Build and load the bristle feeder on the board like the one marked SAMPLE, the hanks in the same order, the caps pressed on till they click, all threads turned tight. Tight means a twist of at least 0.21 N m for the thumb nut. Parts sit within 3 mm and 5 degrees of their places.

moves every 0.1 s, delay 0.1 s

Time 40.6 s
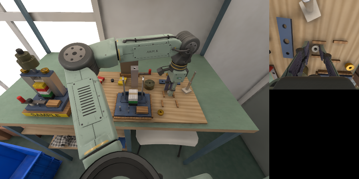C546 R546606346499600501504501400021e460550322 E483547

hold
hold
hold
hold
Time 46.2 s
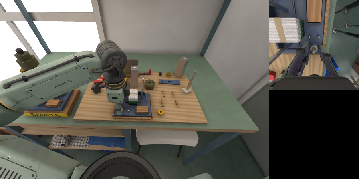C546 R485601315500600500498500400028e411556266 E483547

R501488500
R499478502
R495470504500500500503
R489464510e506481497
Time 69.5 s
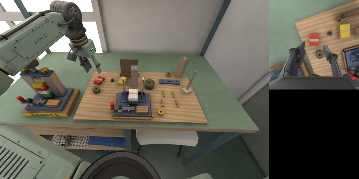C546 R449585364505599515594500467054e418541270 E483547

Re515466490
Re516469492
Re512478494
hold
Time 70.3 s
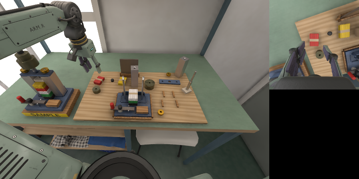C546 R449585364505599515594500467054e423529267 E483547

R501528500e483531504
R501531500e482536505
R500530500e484535504
R500525500e488530503
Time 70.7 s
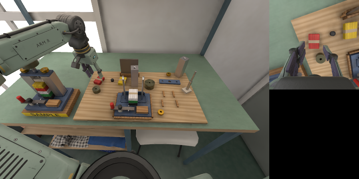C546 R449597364505599515594500467054e416543269 E483547

R500519500e492523502
R500513500e494518502
R500506500
hold
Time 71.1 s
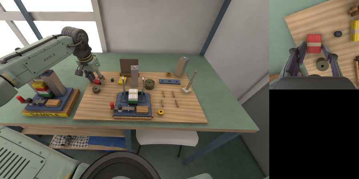C546 R449605364505599515594500467054e414551270 E483547

hold
R500500500500500500482
hold
hold
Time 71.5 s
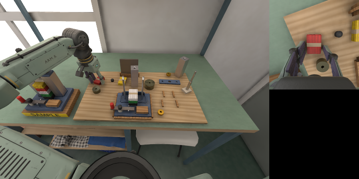C546 R449605364505599515594500467051e414551270 E483547

hold
hold
hold
hold
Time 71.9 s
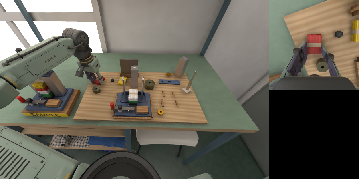C546 R449605364505599515594500467039e414551270 E483547

hold
R500496500
R501491499
R503483494
R506476487
R513473476e498493485
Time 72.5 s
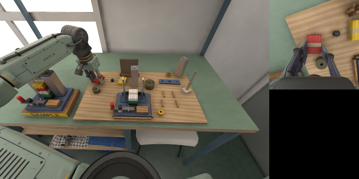C546 R450599362505599515594500467039e414548268 E483547

R519474467500499500500e496498481
R521477461500496500500
R523480458499495499500
R525485456499494499500e500488473
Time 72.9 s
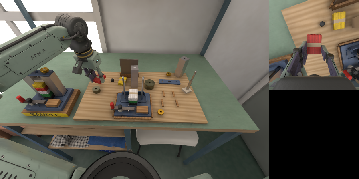C546 R458588347504599516596501471039e413545258 E483547

R528489456499493499500e498496478
R530493457499493499500e497504486
R531496458499493499500e500500488
R534497461499492500500
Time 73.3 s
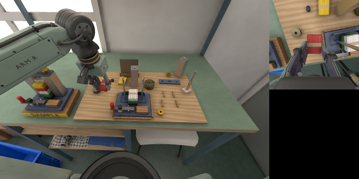C546 R470584328503599517598500480039e412544250 E483547

R537497463499492500500
R538499473499494499500e504493512
R538500485499495499500e504496527
R536501501499495499500e507497542
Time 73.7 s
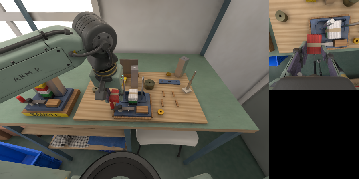C546 R486583315501599516600501491039e415540254 E483547

R533501512499496499500e508502550
R526502517500497499500e509506547
R516502517e508503530
R508501510500499499500e504500513
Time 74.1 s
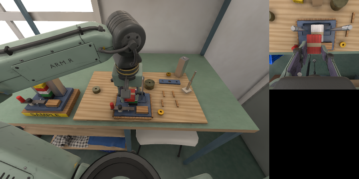C546 R498584320500599515600500496039e419540272 E483547

Re501499503
hold
hold
R500502506501499501500
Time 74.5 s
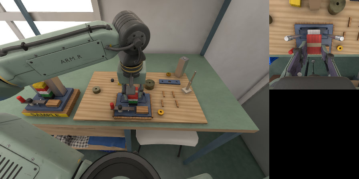C546 R499584321501599515600499497039e419540273 E483547

R500505511501499502500
R500507509e502504509
R500507504e499510509
R500504501e499507505
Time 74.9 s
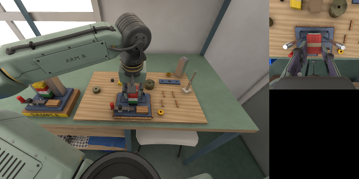C546 R499586325499599516600501498039e420541276 E483547

Re500502502
hold
hold
hold
R500501500500500500510
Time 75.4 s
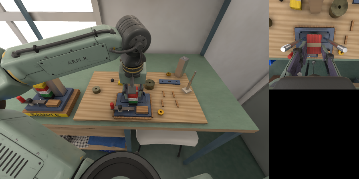C546 R499587325499599516600501498039e420542277 E483547

R500501500500500500505
hold
hold
hold
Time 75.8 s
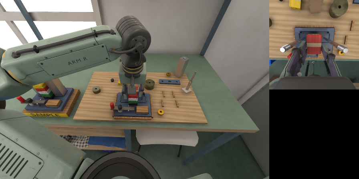C546 R499587325499599516600501498045e419542277 E483547

hold
R500491500
R499482500
R496479497
R491479493500500500510
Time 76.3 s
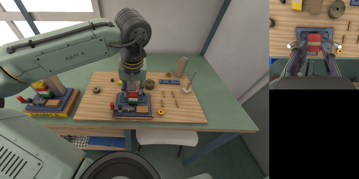C546 R499581324499599516600501498045e420541276 E483547

R480483487
R470490484
R465499487e483518469
R464507494e487512464
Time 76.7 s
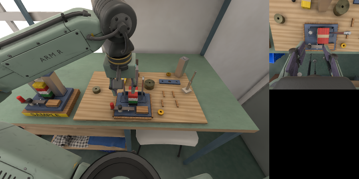C546 R487576319500599517600501498055e414546265 E483547

R467512507e492506470
R470515520e495508486
R475517533e497512506
R480519542500501501500e500511518
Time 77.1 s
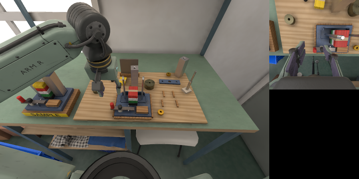C546 R474582326500599516600500498055e411550258 E483547

R487519545500503501500e501510524
R493519545501505500500e504510528
R504518542501506500500e506508531
R514516539501506500500e510505535
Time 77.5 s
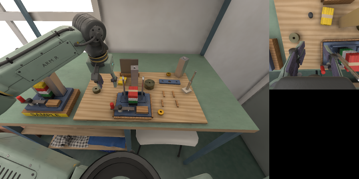C546 R471590345501599515600500491055e413554270 E483547

R523512538501507500500
R527510535501506500500
R524507528501505500500
R517504520
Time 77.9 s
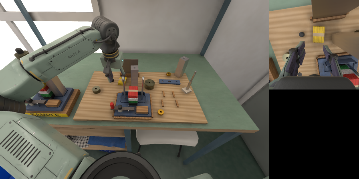C546 R480595359502599515598500482055e419556285 E483547

R510502511
hold
R501500500500501500500
hold
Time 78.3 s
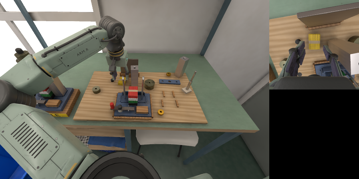C546 R483596362503599515598500481055e420556289 E483547

hold
R500511500e498502498
R501521500
R501522500
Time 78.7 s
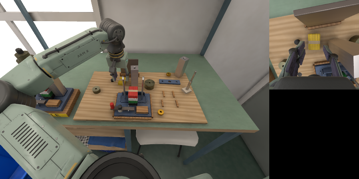C546 R483600362503599515598500481055e420557289 E483547

R500517500
R500508500
hold
R500500500
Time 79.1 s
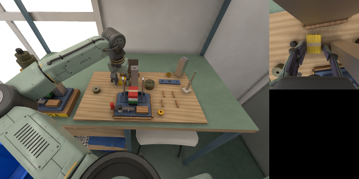C546 R483605362503599515598500481055e419560289 E483547

R500500500500499500482
hold
hold
hold
hold
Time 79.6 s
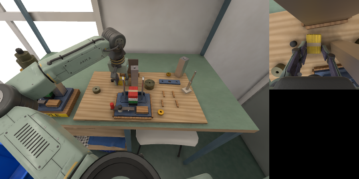C546 R483605362503599515598500482040e419560289 E483547

hold
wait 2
R500496500
R500491500
R500481498
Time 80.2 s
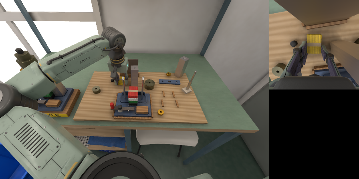C546 R483603362502599515598500482040e420559289 E483547

R500471496e502484496
R500461490e502479493
R502455484e502478491
R503454479500500500500e502478489
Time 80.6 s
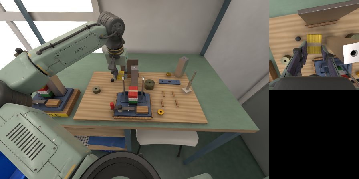C546 R483587358503599516598500482040e420551286 E483547

R505455475e502478488
R508458472e503478488
R511462469499499500500
R515468465499497500500
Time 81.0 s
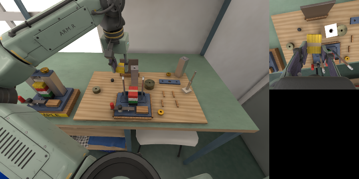C546 R487568346503599516598500482040e422541281 E483547

R519476461499496500500
R521487459499495500500e502484485
R521497461499495500500e501486485
R518508468499495499500
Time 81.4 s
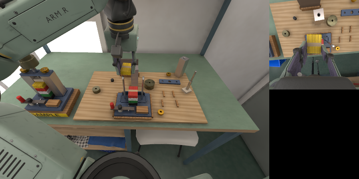C546 R495561328501599516599501489040e423534275 E483547

R514519476499495499500
R508530485499496499500
R504535492500496499500
R501531497
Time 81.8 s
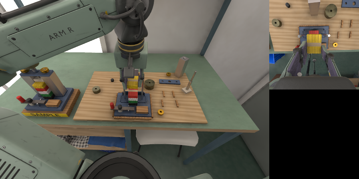C546 R499573321501599516600500496040e421536272 E483547

R500524500500498500500e496506498
R499513501
hold
hold
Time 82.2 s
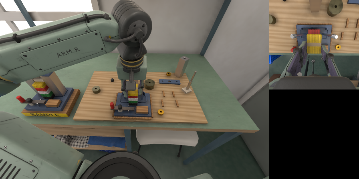C546 R499579321501599516600500498040e420538272 E483547

hold
R500502506
R500505511
R500507509
R500507505
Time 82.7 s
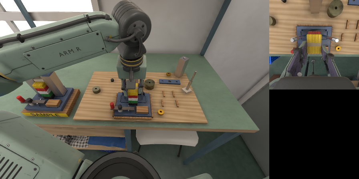C546 R499581324500599516600500498040e420539274 E483547

hold
hold
hold
R500501501500500500510
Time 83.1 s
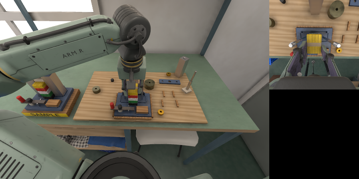C546 R499582325500599516600500498040e420539274 E483547

R500501501500500500505
hold
hold
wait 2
R500491500
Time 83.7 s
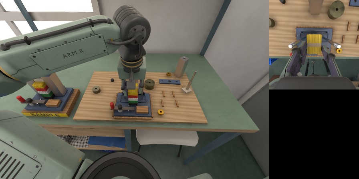C546 R499582325500599516600500498045e420539274 E483547

R501482499
R505475498
R511470498500501501507
R523471497500502501500e517486520
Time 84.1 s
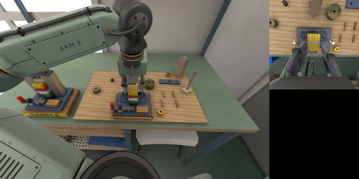C546 R501574324500599516600500498045e423534275 E483547

R534475497500504500500e522494536
R543484502500508500500e528494541
R547492509500512500500e533498545
R546498519500514500500e535505548
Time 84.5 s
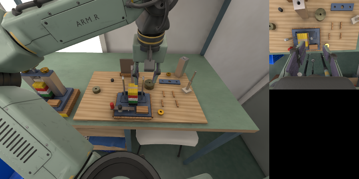C546 R516564325501599516599501488052e435532293 E483547

R540503529500514499500e532508541
R535507538500516499500
R531509542501517499500
R528511544501517499500
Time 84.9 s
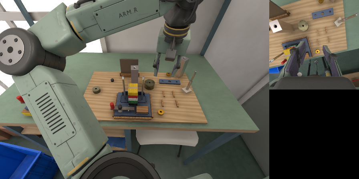C546 R533566338505599514594500466052e449536309 E483547

R528512545501517499500
R530512542501517499500e529511522
R533512539502517499500
R535509538502516499500
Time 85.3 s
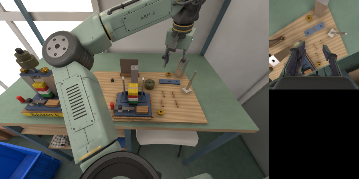C546 R547571357509599513582500443052e463541320 E483547

R535506538501515499500
R534502538501514499500e542505515
R530499535502512500500e540501510
R522497529502508500500e533500506
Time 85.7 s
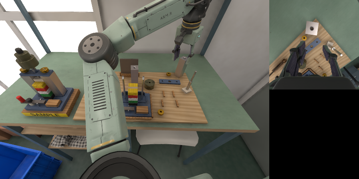C546 R562573373512599510568499427052e482544327 E483547

R514497521501505499500
R506498512501503499500
hold
hold
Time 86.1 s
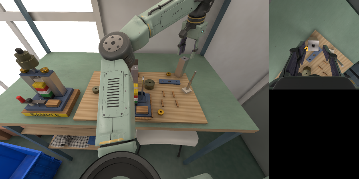C546 R567572380513599510562500422052e489544328 E483547

hold
R504501489501494500500
R508502477500487500500
R511499464500479500500e494489495
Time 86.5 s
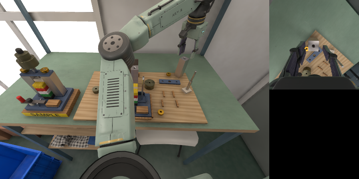C546 R569572377513598512567500426052e487544327 E483547

R512495455500472500500e495483492
R510493452500470500500e498480490
R506493456499470500500e501487493
R500498466499475500500e502499500
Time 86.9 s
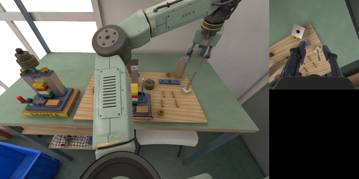C546 R573570358507598517591501458052e486537324 E483547

R496504475499479500500
R492512488499481500500
R489517500499482500500
R489517512500481500500
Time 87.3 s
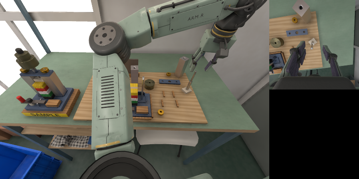C546 R571573349502598518599500489052e483538324 E483547

R491512523500478500500
R495503536500474500500
R498496545500470500500e522495500
R500490548500469500500e530494500
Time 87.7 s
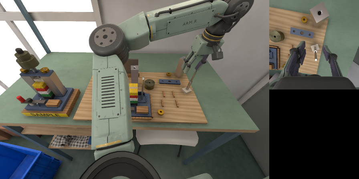C546 R568577361496598517597500525052e488537325 E483547

R502488544500473500500e533497499
R502489536501480500500
R502492525501487500500
R501496512501494500500
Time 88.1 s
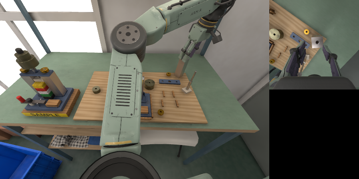C546 R568572378490599513582501558052e501537325 E483547

hold
hold
hold
R501511500501500500500
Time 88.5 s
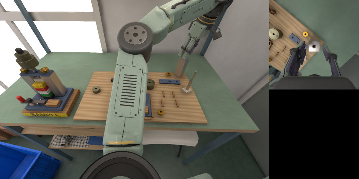C546 R568572380489598514580500561052e502537325 E483547

R501522499
R500524500
R500517500
R500509499
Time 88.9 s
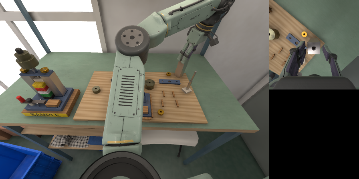C546 R568580380489598514580500561052e499541327 E483547

R500503500
hold
R500500500500499500460
R500500500500499500460
